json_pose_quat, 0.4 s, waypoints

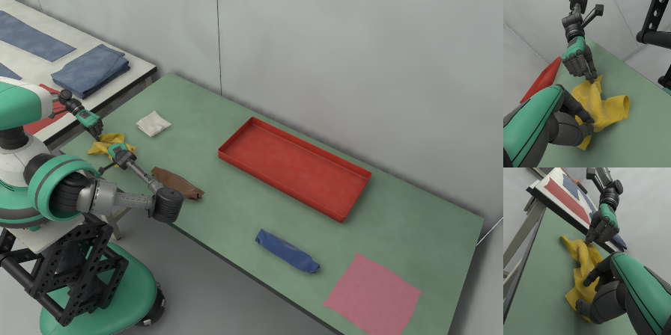R 374 70 22, 19 30 -94, 27 90 34, 12, tips 15 28 124, 15 66 125, 6 44 74, -10 40 66, -21 39 59. L 403 235 31, 0 -32 -95, -1 95 -32, 0, tips 12 -43 123, 17 -53 126, 6 -45 63, -10 -43 56, -22 -42 51. Base. Camera -218 -1026 1274, 55 36 -76, 58 -82 3
{"right": {"position": [0.374, 0.070, 0.022], "rotation": [0.070, 0.153, 0.972, 0.163], "gripper": 0.012, "thumb": [0.015, 0.028, 0.124], "index": [0.015, 0.066, 0.125], "middle": [0.006, 0.044, 0.074], "ring": [-0.010, 0.040, 0.066], "little": [-0.021, 0.039, 0.059]}, "left": {"position": [0.403, 0.235, 0.031], "rotation": [0.001, -0.006, 0.986, -0.164], "gripper": 0.000, "thumb": [0.012, -0.043, 0.123], "index": [0.017, -0.053, 0.126], "middle": [0.006, -0.045, 0.063], "ring": [-0.010, -0.043, 0.056], "little": [-0.022, -0.042, 0.051]}, "base": [0.000, 0.000, 0.000]}

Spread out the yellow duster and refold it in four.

{"right": {"position": [0.374, 0.069, 0.019], "rotation": [0.069, 0.153, 0.972, 0.163], "gripper": 0.017, "thumb": [0.017, 0.023, 0.126], "index": [0.015, 0.066, 0.126], "little": [-0.021, 0.039, 0.060]}, "left": {"position": [0.403, 0.247, 0.039], "thumb": [0.020, -0.079, 0.102], "index": [0.025, -0.013, 0.101], "middle": [0.007, -0.045, 0.063], "little": [-0.021, -0.042, 0.051]}}
